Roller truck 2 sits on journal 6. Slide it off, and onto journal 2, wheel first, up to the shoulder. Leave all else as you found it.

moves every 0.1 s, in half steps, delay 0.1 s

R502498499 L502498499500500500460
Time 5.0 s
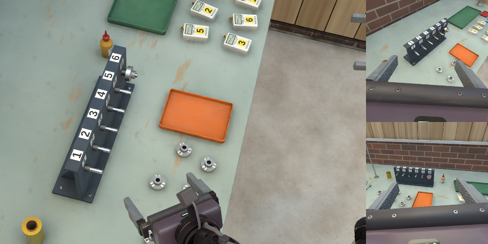C558 R607732452401507508507490599110e721780421 L507733363460550577589504544110e558743256

L497502508500498500460
L490508520500494500460
R502500499 L480518542499490498500
L472526566499486498460
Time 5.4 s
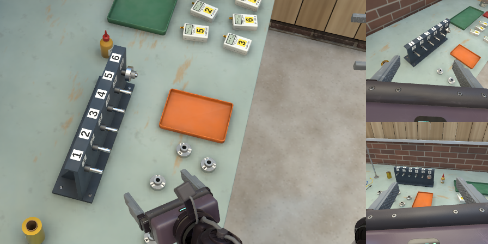C558 R607731452401507508507490599110e721780421 L504735368457550575588503548086e553740257

L468532583499482498470
L472534591499482498500
L481536591499480498500
L490536591499476498500
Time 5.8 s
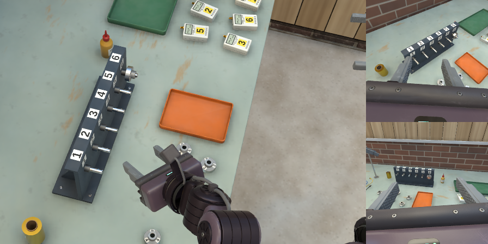C558 R607732452401507508508490599110e721780421 L497743388448552568580502560056e532729271

L500536593499476498500
L507538594499476498500
L510538592499476498500e432484660
L515536593501478497500e453478659
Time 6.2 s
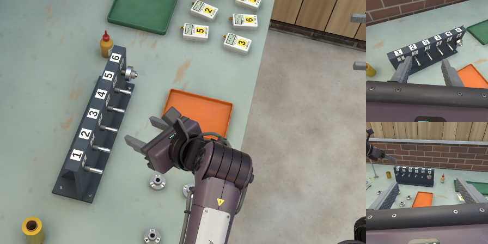C558 R607732452401507508508490599110e721780421 L497752409438554557568501573056e513725302

L515536593499478498500e476458657
L515538593499478498500e497440649
L512534592499478498500e517434644
L513536589499478498500e533446641
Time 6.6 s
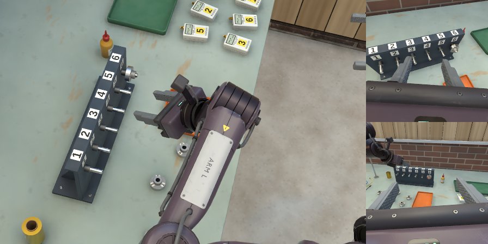C558 R607732452401507508508490599110e721780421 L500761430431556546556500583056e512714335

L513538589499480498500e549456638
L514538591498480496500e565462633
L510538586498476496500e578472629
L503540578498472496500e591486623
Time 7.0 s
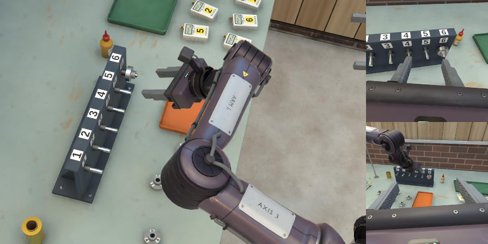C558 R607732452401507508508490599110e721780421 L502770450425558533541501591056e526706364

L491546570500476496500e582514603
L476554562501482497500e562548579
L469554541501486497500e543554555
L472540520501492497500
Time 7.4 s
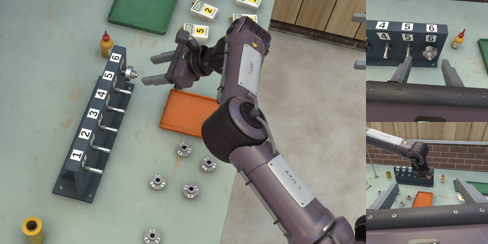C558 R607732452401507508508490599110e721780421 L498781464422559520526501597056e540712382

L482522504501496497500
L492508497
L498502496500500500500
hold
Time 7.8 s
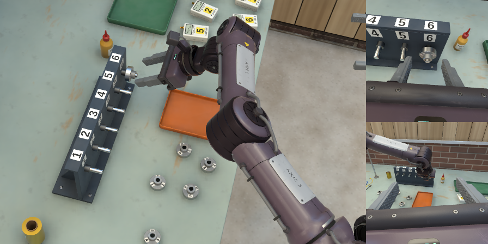C558 R607732452401507508508490599110e721781421 L495784465422560519524500597056e541715383

hold
hold
hold
L499496494
hold
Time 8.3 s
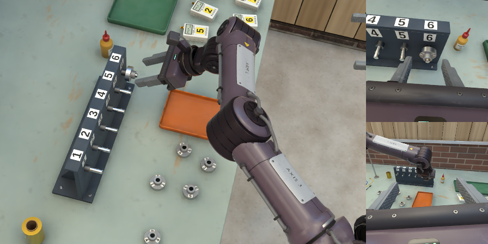C558 R607732452401507508508490599110e721781421 L495785465422560519524500597056e541715383

hold
hold
L491506500
L480514505
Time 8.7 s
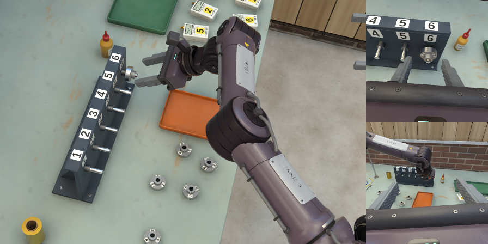C558 R607732452401507508507490599110e721781421 L495784465422560519524500597056e541715383

L470520507
L468522506
L471520505
L478514501
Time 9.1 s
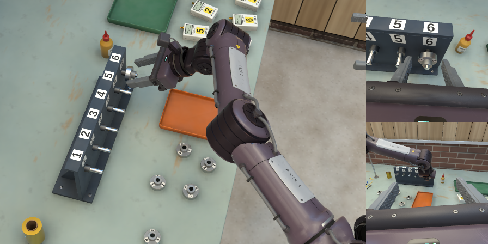C558 R607732452401507508508490599110e721780421 L489789467422560519524500597056e542720385

L490506498
L496500497
hold
L501498497500500500472
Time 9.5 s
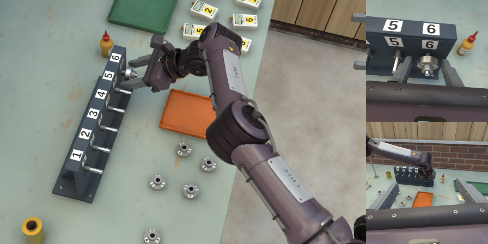C558 R607732452401507508507490599110e721781421 L487791467422560519524500597056e542721385

hold
hold
hold
hold
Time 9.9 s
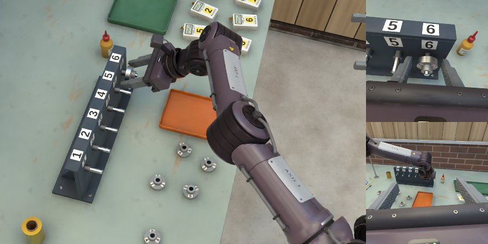C558 R607732452401507508507490599110e721781421 L487791467422560519524501597044e542721385

hold
hold
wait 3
L512500492
L524500491
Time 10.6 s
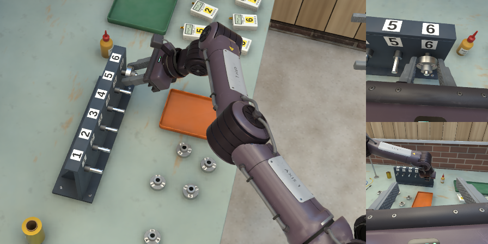C558 R607732452401507508507490599110e721781421 L487791467422560519524500597037e542721385

L532500489
L533500487
L541500479
L544500466
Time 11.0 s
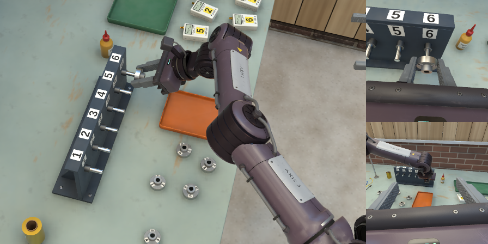C558 R607732452401507508507490599110e721781421 L494791465422560519524500597037e541719384

L525496440
L499496412
L479498399
L474498397e446476432
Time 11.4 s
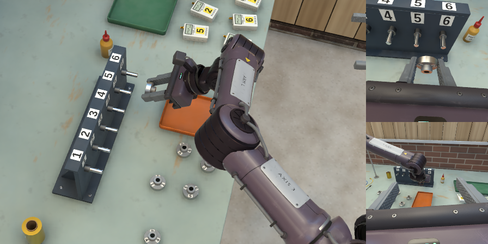C558 R607732452401507508507490599110e721781421 L498791451422560519524500597037e530714373

L474498397e452478430
L475498399e456480426
L474500397
L473500400
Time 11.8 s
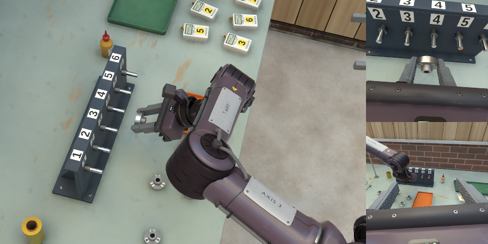C558 R607732452401507508507490599110e721781421 L493791429422560519524500597037e520709356

L466498414
L461498432500500500500
L462500462
L469498490
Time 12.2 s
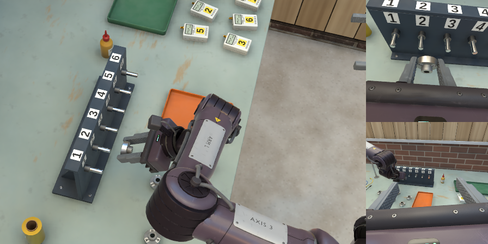C558 R607732452401507508507490599110e721781421 L485791412422560519524500597037e514709340

L483498501
L496498500
hold
hold
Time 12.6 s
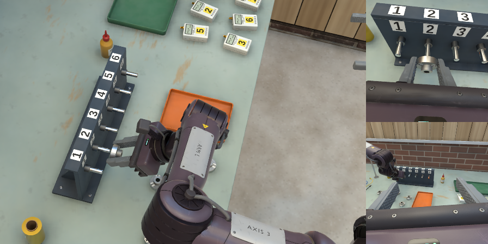C558 R607732452401507508507490599110e721781421 L481791412422560519524500597037e514709339

hold
hold
L503496501
hold
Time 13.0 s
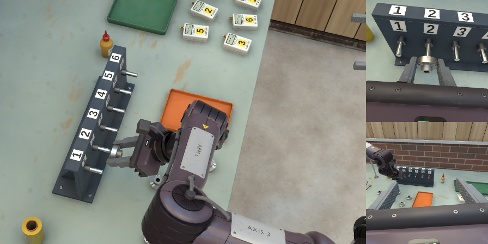C558 R607732452401507508507490599110e721781421 L482791412422560519524500597037e514709339

hold
hold
L497498499
L494498501
L491498500
